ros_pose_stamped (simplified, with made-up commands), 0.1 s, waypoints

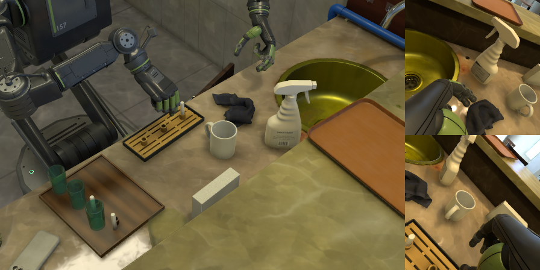R 504 -11 125, 3 1 -100, 97 23 3, 18, tips 15 24 125, 15 69 125, 6 44 74, -10 40 66, -22 39 59. L 533 302 142, 0 -81 -59, -94 -20 28, 64, tips 15 -7 124, 24 -86 125, 6 -86 125, -10 -40 66, -21 -39 60. Base. Camera 1336 -747 1153, -48 51 -71, 71 70 2
right_pose: {position: {x: 0.5043, y: -0.0107, z: 0.1249}, orientation: {x: 0.619, y: 0.786, z: 0.011, w: 0.009}}
right_gripper: {position: 0.0180}
right_thumb: {thumb_x: 0.0145, thumb_y: 0.0237, thumb_z: 0.1248}
right_index: {index_x: 0.0153, index_y: 0.0695, index_z: 0.1253}
right_middle: {middle_x: 0.0061, middle_y: 0.0439, middle_z: 0.0740}
right_ring: {ring_x: -0.0100, ring_y: 0.0399, ring_z: 0.0657}
right_little: {little_x: -0.0217, little_y: 0.0391, little_z: 0.0592}
left_pose: {position: {x: 0.5333, y: 0.3019, z: 0.1423}, orientation: {x: 0.731, y: -0.510, z: 0.260, w: 0.372}}
left_gripper: {position: 0.0640}
left_thumb: {thumb_x: 0.0148, thumb_y: -0.0074, thumb_z: 0.1241}
left_index: {index_x: 0.0238, index_y: -0.0862, index_z: 0.1254}
left_middle: {middle_x: 0.0064, middle_y: -0.0865, middle_z: 0.1250}
left_ring: {ring_x: -0.0099, ring_y: -0.0402, ring_z: 0.0662}
left_little: {little_x: -0.0214, little_y: -0.0391, little_z: 0.0596}
base: {forward: 0.0000, left: 0.0000, turn_left: 0.000}

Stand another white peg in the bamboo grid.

right_pose: {position: {x: 0.5274, y: -0.0596, z: 0.1248}, orientation: {x: 0.675, y: 0.738, z: 0.007, w: 0.007}}
right_gripper: {position: 0.0179}
right_thumb: {thumb_x: 0.0147, thumb_y: 0.0237, thumb_z: 0.1249}
right_index: {index_x: 0.0151, index_y: 0.0698, index_z: 0.1253}
right_middle: {middle_x: 0.0063, middle_y: 0.0438, middle_z: 0.0736}
right_little: {little_x: -0.0219, little_y: 0.0402, little_z: 0.0578}
left_pose: {position: {x: 0.5336, y: 0.3024, z: 0.1417}, orientation: {x: 0.731, y: -0.510, z: 0.260, w: 0.372}}
left_gripper: {position: 0.0644}
left_thumb: {thumb_x: 0.0148, thumb_y: -0.0077, thumb_z: 0.1240}
left_index: {index_x: 0.0238, index_y: -0.0854, index_z: 0.1254}
left_middle: {middle_x: 0.0063, middle_y: -0.0858, middle_z: 0.1250}
left_ring: {ring_x: -0.0100, ring_y: -0.0404, ring_z: 0.0648}
left_little: {little_x: -0.0209, little_y: -0.0391, little_z: 0.0589}
base: {forward: 0.0000, left: -0.0004, turn_left: -0.001}
